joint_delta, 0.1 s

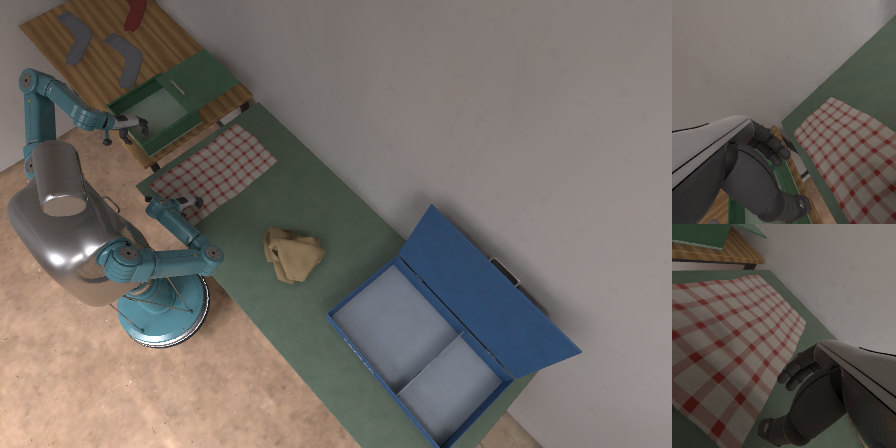R joints 53 23 -84 126 13 -104 87, 363 -37 95, 0 0 -100, 100 1 0, 50, tips 15 15 124, 21 79 126, 4 80 125. L joints 125 56 -86 140 85 -92 84, 370 188 379, 0 0 -100, -100 -1 0, 50, tips 15 -14 124, 21 -79 125, 4 -80 125. Torso joints 340. Base. Camera 177 -1002 1827, 31 26 -91, 72 -70 4

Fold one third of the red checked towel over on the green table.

R494501495493492509501501t500500500i500500500m500501500 L439520462521409531505500t500501500i500500500m500499500
